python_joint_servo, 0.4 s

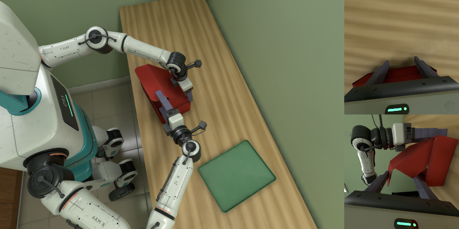R joints 85 63 -93 100 -16 52 4, 461 -93 1019, 1 97 -24, -5 -24 -97, 90. L joints 100 -10 -116 41 -70 73 47, 617 -34 889, 19 0 -98, -2 -100 0, 90. Torso joints 313. Base. Camera 353 -449 1685, 17 39 -91, 89 -46 -3
right.servo_j([1.480, 1.093, -1.630, 1.738, -0.271, 0.901, 0.071])
right.gripper.move(0.090)
left.servo_j([1.753, -0.174, -2.021, 0.716, -1.226, 1.271, 0.819])
left.gripper.move(0.090)
torso.move(0.313)
base.move(0.000, 0.000, 0.000)

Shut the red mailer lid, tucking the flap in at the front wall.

right.servo_j([1.529, 1.148, -1.668, 1.862, -0.411, 0.770, -0.022])
right.gripper.move(0.073)
left.servo_j([1.766, -0.156, -2.028, 0.764, -1.236, 1.246, 0.850])
